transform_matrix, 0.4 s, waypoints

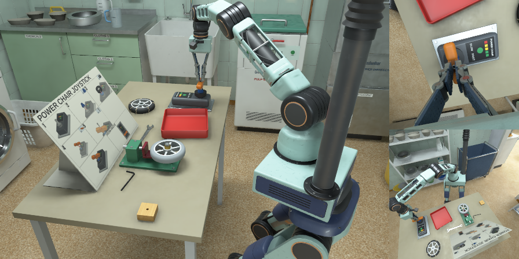R 600 -303 147, 1 2 -100, 90 44 1, 8. Base. Camera -188 846 712, 50 -69 -52, -82 -58 -2
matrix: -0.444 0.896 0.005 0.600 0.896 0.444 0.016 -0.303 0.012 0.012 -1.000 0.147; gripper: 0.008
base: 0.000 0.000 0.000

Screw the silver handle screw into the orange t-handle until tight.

matrix: 0.398 0.917 0.005 0.600 0.917 -0.398 0.017 -0.303 0.017 -0.002 -1.000 0.147; gripper: 0.004
